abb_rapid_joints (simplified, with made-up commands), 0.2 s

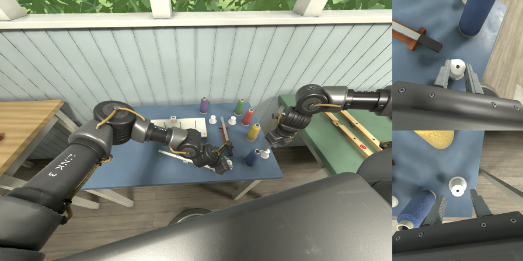R joints 103 73 -124 124 -70 -9 -45, 358 -458 81, 1 0 -100, 6 -100 0, 50. L joints 80 -13 -117 96 -25 -24 -81, 344 -237 40, 4 -64 -76, -100 -6 0, 28. Torso joints 710. Base. Head -14 52. Camera 123 -19 639, 60 -15 -79, -25 -97 0
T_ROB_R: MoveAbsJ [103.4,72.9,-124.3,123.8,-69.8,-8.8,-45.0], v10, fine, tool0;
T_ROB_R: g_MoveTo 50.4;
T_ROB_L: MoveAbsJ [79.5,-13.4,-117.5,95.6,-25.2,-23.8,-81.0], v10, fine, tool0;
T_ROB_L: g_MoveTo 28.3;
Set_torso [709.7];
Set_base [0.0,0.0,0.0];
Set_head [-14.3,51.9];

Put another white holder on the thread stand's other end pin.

T_ROB_R: MoveAbsJ [103.5,72.8,-124.3,123.9,-69.8,-8.8,-44.9], v10, fine, tool0;
T_ROB_L: MoveAbsJ [81.5,-11.7,-116.1,97.9,-27.1,-23.9,-78.4], v50, fine, tool0;
T_ROB_L: g_MoveTo 16.2;
